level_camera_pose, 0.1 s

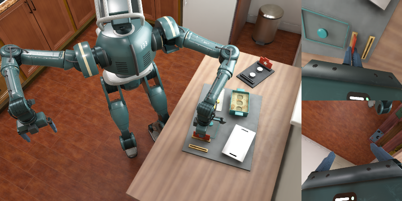R -569 992 595, 0 100 0, 93 0 37, 110. L 163 1160 660, 0 100 -1, -36 -1 -93, 5. Base. Camera 1221, -6 79 61, 100 8 0
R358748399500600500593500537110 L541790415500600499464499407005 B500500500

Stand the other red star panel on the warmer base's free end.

L541788415500600499464499407000
